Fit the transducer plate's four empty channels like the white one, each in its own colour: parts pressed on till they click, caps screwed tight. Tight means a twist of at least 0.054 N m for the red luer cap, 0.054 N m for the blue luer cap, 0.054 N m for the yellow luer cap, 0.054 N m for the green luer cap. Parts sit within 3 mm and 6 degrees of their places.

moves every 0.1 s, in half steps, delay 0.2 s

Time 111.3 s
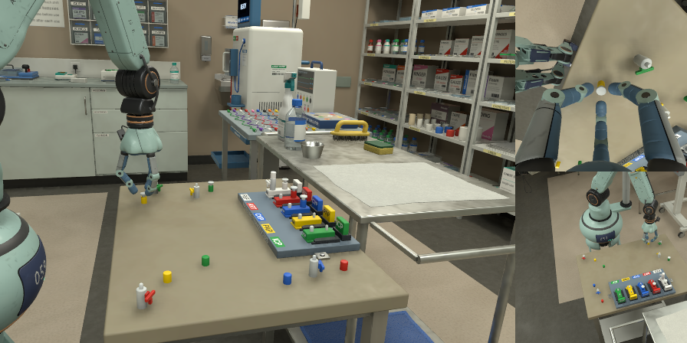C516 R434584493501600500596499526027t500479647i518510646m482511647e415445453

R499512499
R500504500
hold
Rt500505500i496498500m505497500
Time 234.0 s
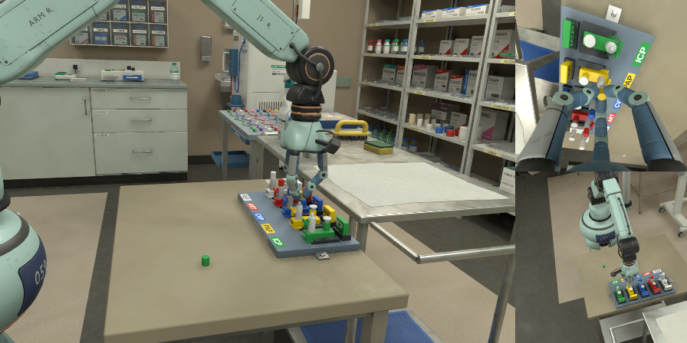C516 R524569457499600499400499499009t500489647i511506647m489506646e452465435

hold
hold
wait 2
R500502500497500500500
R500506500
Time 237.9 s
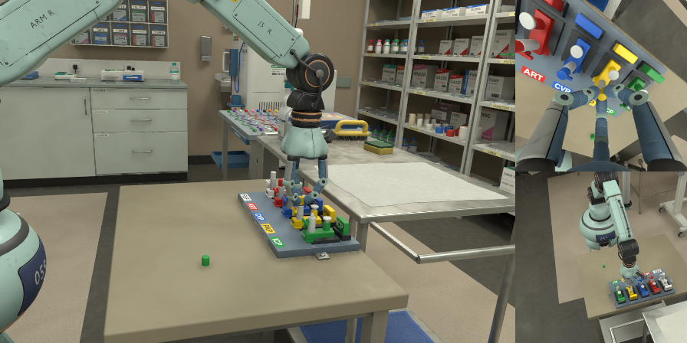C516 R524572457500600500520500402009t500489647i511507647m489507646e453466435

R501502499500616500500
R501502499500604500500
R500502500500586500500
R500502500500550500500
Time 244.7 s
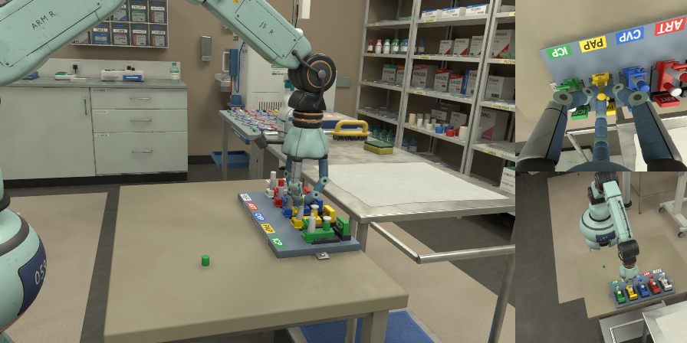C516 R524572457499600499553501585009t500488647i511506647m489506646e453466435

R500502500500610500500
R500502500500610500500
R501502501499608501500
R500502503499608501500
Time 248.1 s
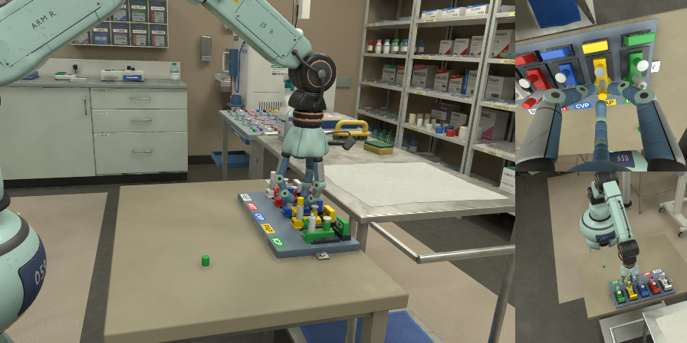C516 R525571457499600501459500409024t500480646i518510647m482510647e453466435

R419484428501428499500
R410494422500422500500
R406498421497422500500
R406502421497422500500
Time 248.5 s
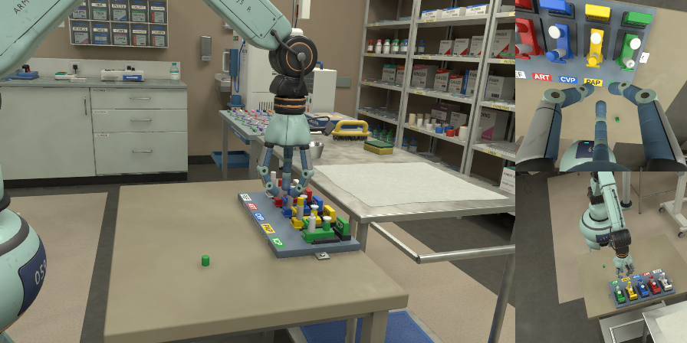C516 R513565447500600501493501400026t500479647i519510647m482510647e443454429

R405508419499420501500
R412518424499422501500
R426540435497428500500
R443560452497438500500
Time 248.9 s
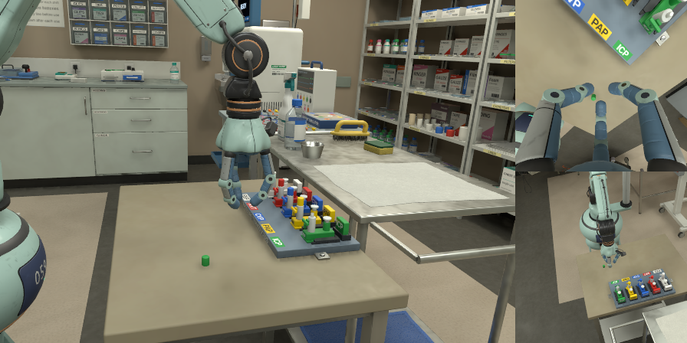C516 R492566430501600500550500413027t500479646i519511647m482510647e429443422

R468558472499462501500
R486544488
R497522497
hold
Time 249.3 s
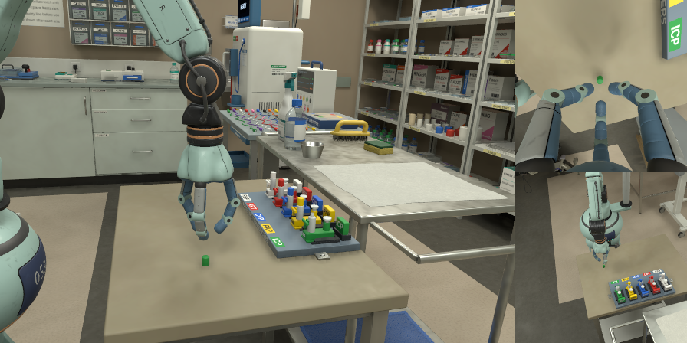C516 R480576420501600500582499442027t500479646i519511647m482510647e429442419

R500500500
R500500500
hold
hold
hold
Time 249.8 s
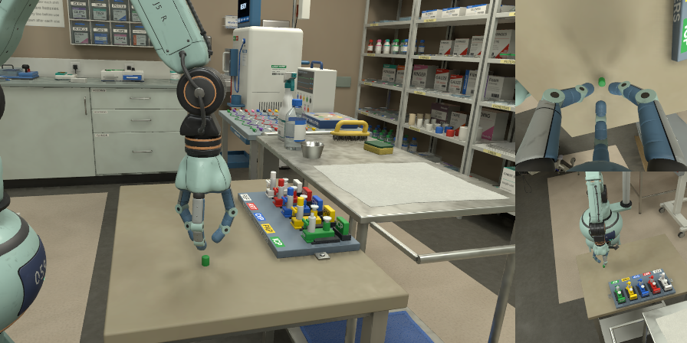C516 R479579419501600499582499443027t500479646i519511647m482510647e431444419

R503518500
R504536502
R504542502
R503534500
R499524499
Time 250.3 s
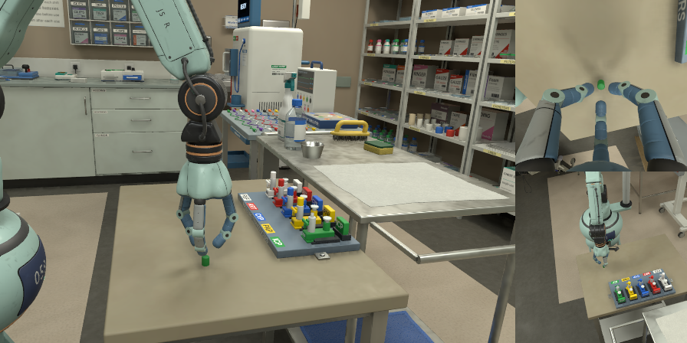C516 R480583419501600499582499443027t500479646i519511647m482510647e434446419

R499514499
hold
hold
Rt500505500i495497500m505498500
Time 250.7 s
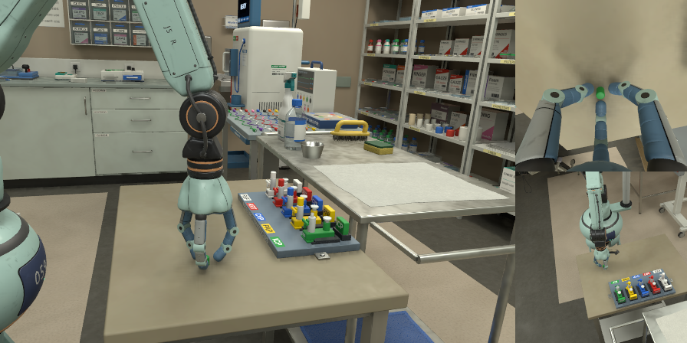C516 R480588419501600499582499443027t500479646i519511647m482510647e439449419

hold
Rt500505500i495497500m505498500
Rt500505500i495497500m505497500
Rt500505500i495497500m505497500
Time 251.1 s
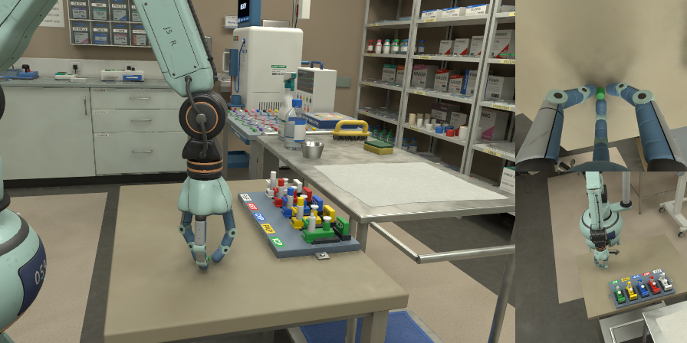C516 R480589419501600499582499443018t500483647i515508647m485509647e439449419

Rt500505500i494497499m505497499
Rt500502499i496498498m503498498
Rt500505497i491495495m508495495
Rt500509494i487492491m513492491
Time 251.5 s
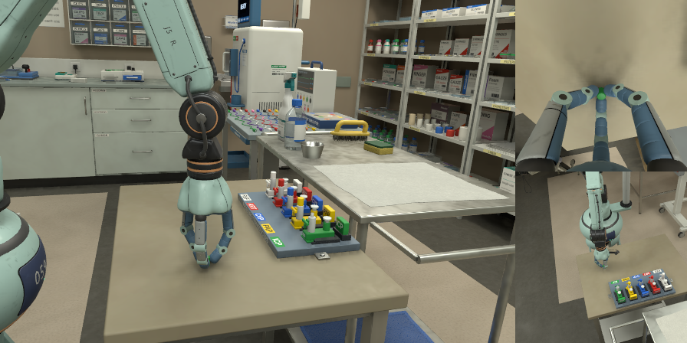C516 R480588419501600499582499443011t500487647i512507648m488507648e439449419

Rt500511494i486492491m514492491
hold
hold
R501480501
R503460503500496500500
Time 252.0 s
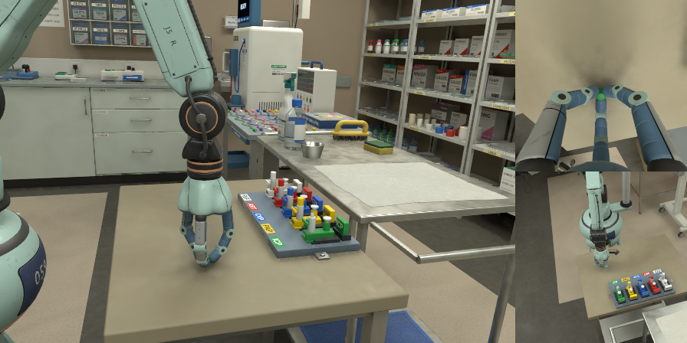C516 R480589419501600499582499443009t500487646i510505646m489506646e439449419

R510448505500474500500
R518444508499448501500
R524452511499428501500
R529460514499416501500
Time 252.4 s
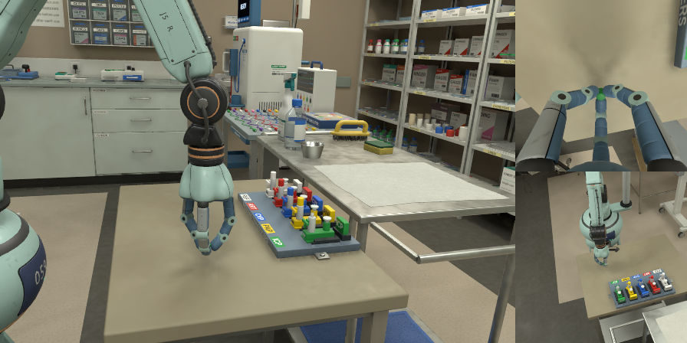C516 R481581420501600500586499450009t500487646i510505646m489506646e433445419

R535468517499410501500
R536474518500408503500
R539478518501408501500
R542482518500410500500
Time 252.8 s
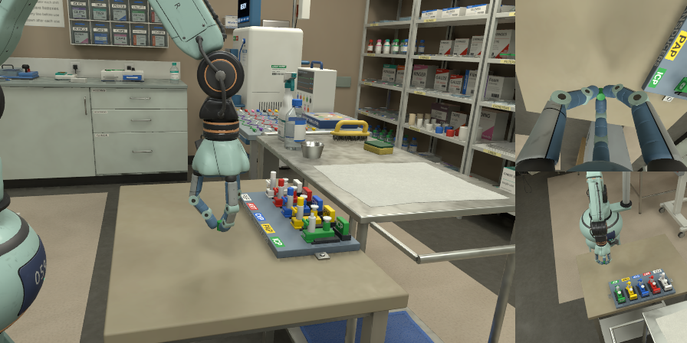C516 R487572422501600499600499507009t500487646i510505646m489506646e430443420

R543486520500410500500
R543492520500410500500
R543496520500410500500
R545498521500410500500
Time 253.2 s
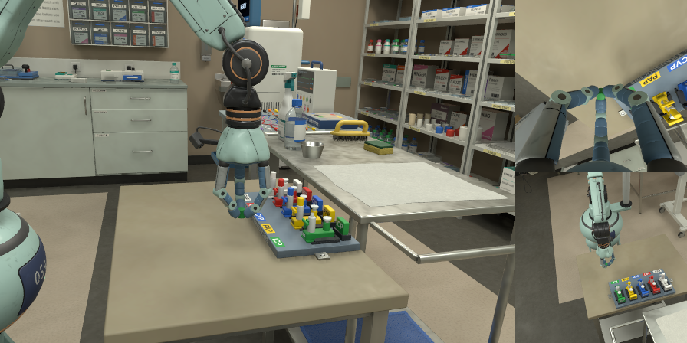C516 R496568426500600500573500568009t500487646i510505646m489506646e433445421

R545500521500410500500
R543500520500408500500
R546500520500408500500
R546502520500408500500
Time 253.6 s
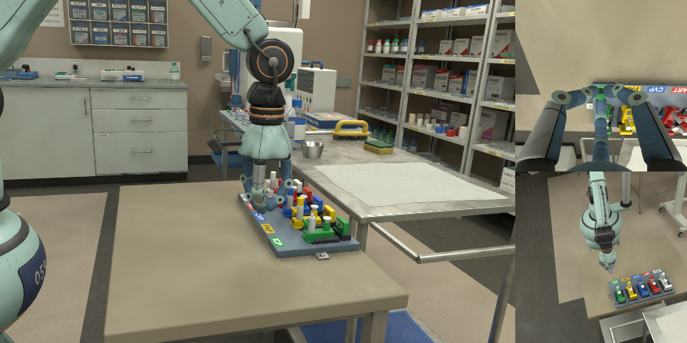C516 R505567431500600500515500599009t500487646i510505646m489506646e439450423

R545502521500408500500
R545500521501408499500
R545500521501408499500
R543500520500410500500
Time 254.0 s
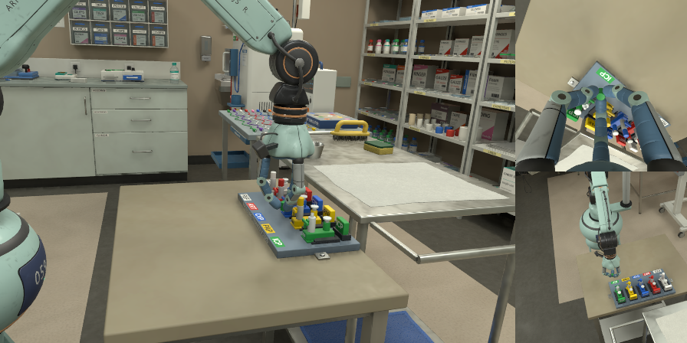C516 R515567435499600500449500586009t500487646i510505646m489506646e445455425

R542500518500418500500
R538502517501426499500m512492493
R524510511501448499500
R511518506500472500500
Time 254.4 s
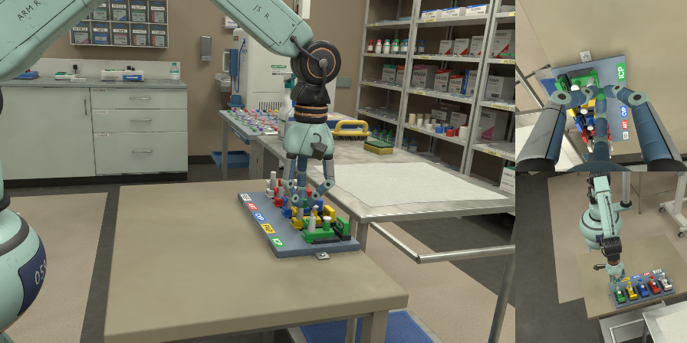C516 R525567439499600500407499536009t500487646i510505646m489506646e451462427

R504512502500490500500
hold
hold
hold
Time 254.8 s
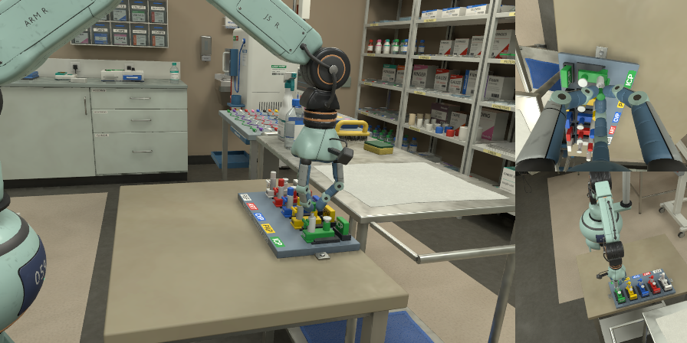C516 R528570441499600500401499511009t500487646i510506646m489506646e454465428

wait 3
R501502499
R501504499499498499500
R500504500
R500504500500500500500i488493493m513493493
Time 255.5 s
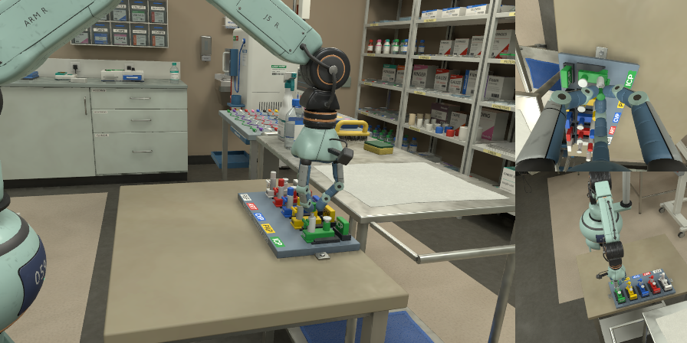C516 R528570441499600500401499511009t500487646i510506646m489506646e454465428

R500506500
R500506500
hold
hold
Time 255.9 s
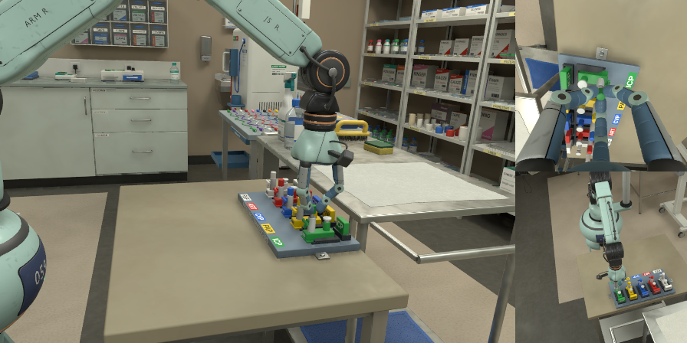C516 R528571441499600500401499510009t500487646i510506646m489506646e454466428

hold
R500502500
R500506500500504500500
R500506500500520500500
R500502500500542500500
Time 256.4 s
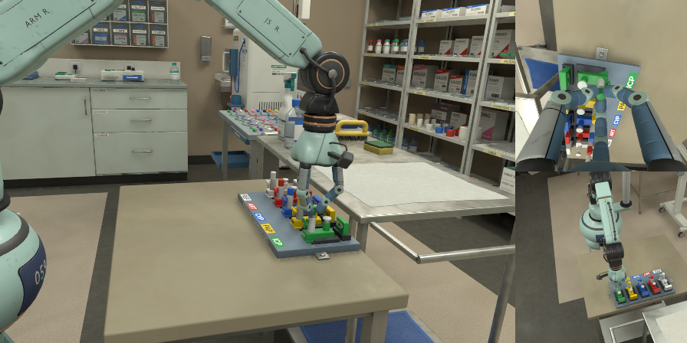C516 R528572441499600500401499511009t500487646i510506646m489506646e454466428

R500502500500568500500
R501502501500590500500
R501502501499606501500
R500502500499612501500
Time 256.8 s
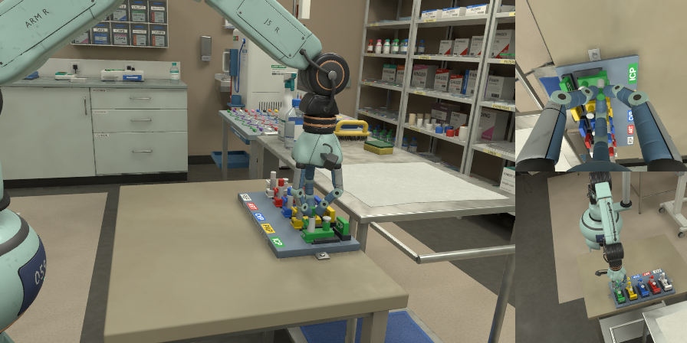C516 R528572441499600500412500548009t500488646i511505646m489506646e454466428

R500502500500616500500
R500502500499618499500
R500502500500618500500
R501502501500618500500
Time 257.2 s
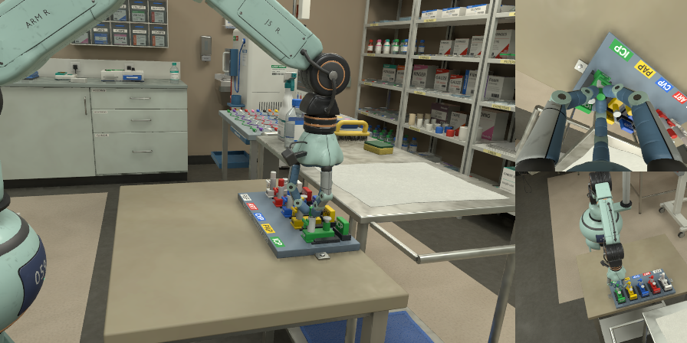C516 R528572441499600500477500597009t500488646i511505646m489506646e455466428

R501502501500618500500
R501502501499618501500
R500502500500620500500
R500502500500618500500
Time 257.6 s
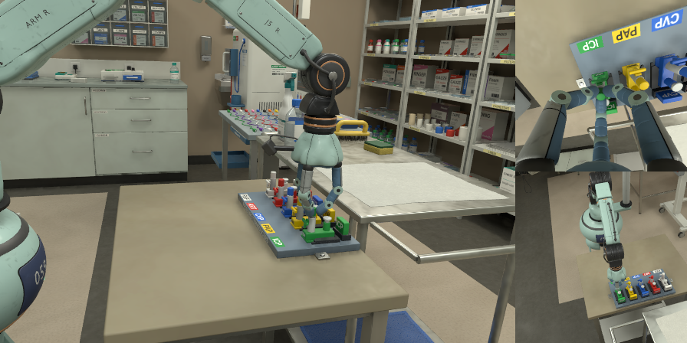C516 R528572441499600500560500580009t500488646i511505646m489506646e455466428

R500502500500618500500
R503502500500618500500
R501502501500618500500
R500502500500618500500
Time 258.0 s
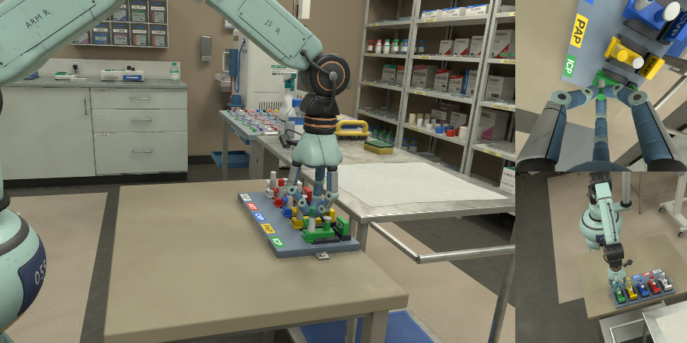C516 R529572441499600500600501504009t500488646i511505646m489506646e455466428

R500502500499618501500
R501502499499618501500
R503502500499618499500
R501502499499618499500
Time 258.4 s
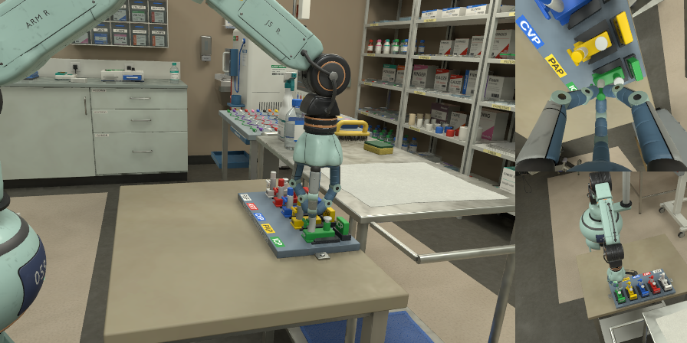C516 R529572441499600500568501426009t500488646i511505646m489506646e455467428

R500502500500618500500
R503502500500618500500
R501502499499618499500
R500502500499616499500
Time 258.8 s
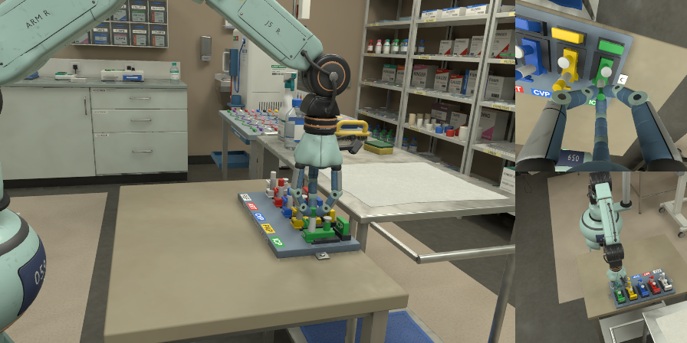C516 R529572441499600500487500401009t500488646i511505646m489506646e455467428

R500502500500604500500
R500502500500588500500
R500502500500552500500
hold
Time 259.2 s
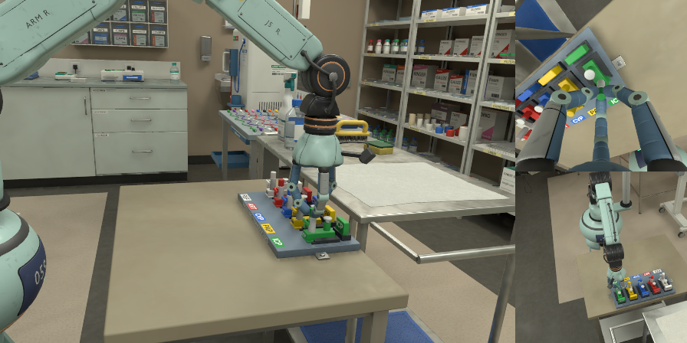C516 R529572441499600500419500441009t500488646i511505646m489506646e455467428

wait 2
Rt500505498i493497497m506495497
Rt500499500i499500500m501500500
Rt500498500i502501500m498501500
Rt500497500i503501500m497502500
hold
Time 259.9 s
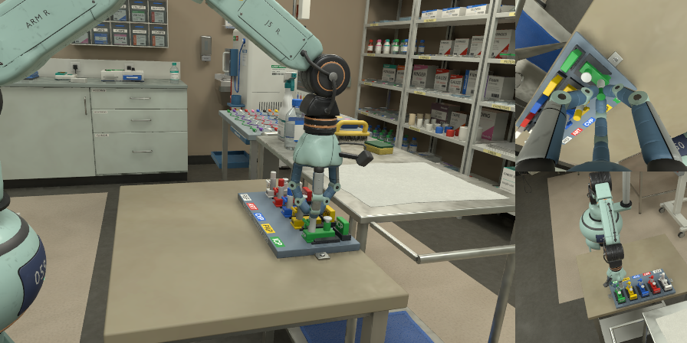C516 R529572441500600500411500454010t500487646i511506647m489506647e455467428

hold
Ri501501500
Ri501502500
R500498500500490500500t500497500i502503500m498501500
R499496501500470500500
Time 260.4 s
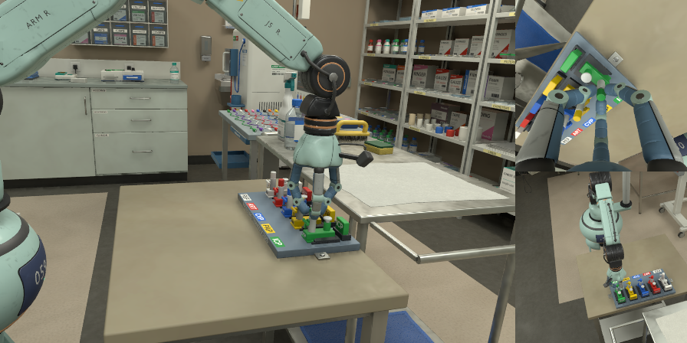C516 R529573441500600500411500454016t500484646i514507647m486508647e455467428

R499496501500446500500
R499498501500420500500
R500498500500402500500
R500500500501392501500
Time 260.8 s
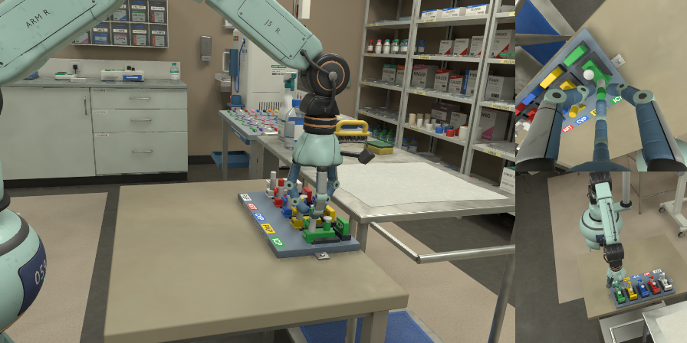C516 R529572441500600500424499435021t500481646i516509647m484509647e455466428

R500500500501388501500
R499500499500384500500
R499500499500382500500
R499500501500384500500
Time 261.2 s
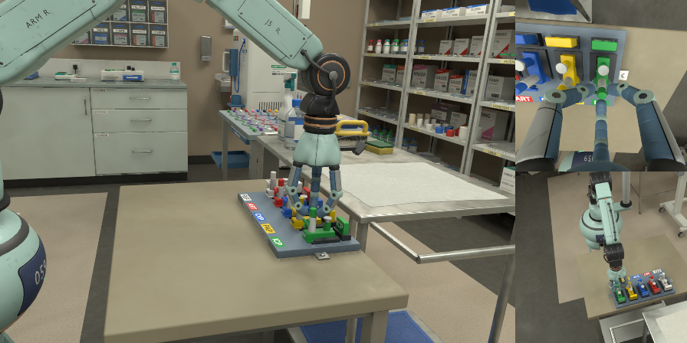C516 R528572441499600500491500400022t500481646i516510647m484509647e455466428

R500500500501384501500
R500500500501384501500
R500500500500384500500
R500500500500382500500
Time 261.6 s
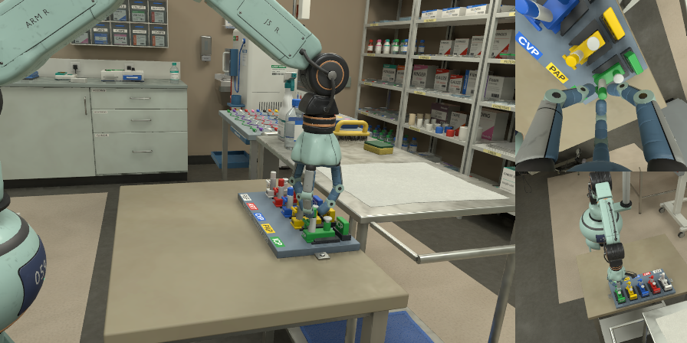C516 R528572441499600500571500430022t500481646i516510647m484509647e455466428

R499500499501384501500
R500500497501382501500
R501500499500384500500
R501500499500382500500
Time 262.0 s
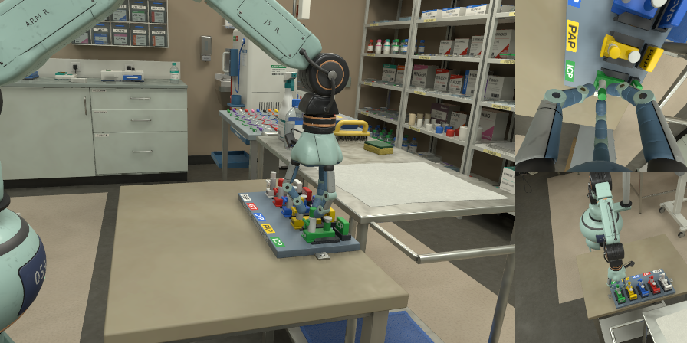C516 R528572441499600500600501509022t500481646i516510647m484509647e454466428

R500500500501382501500
R500500500501384501500
R500500500500382500500
R500500500500382500500
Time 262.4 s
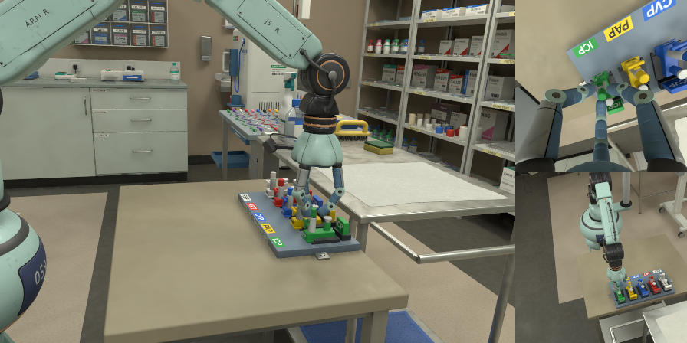C516 R528572441499600500558501582022t500481646i516510647m484509647e455466428

R501500501500384500500
R501500501501382501500
R500500500501388501500
R500500500501404499500
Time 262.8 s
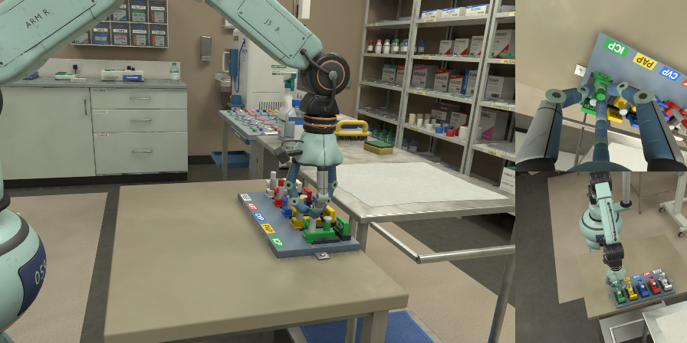C516 R528572441499600499475500597022t500481646i516510647m484509647e455466428

R500500500501432499500t500504501i495497500m505497500
R500500500500468500500
Rt500505500i495497500m505497500
Rt500506500i495497500m505497500
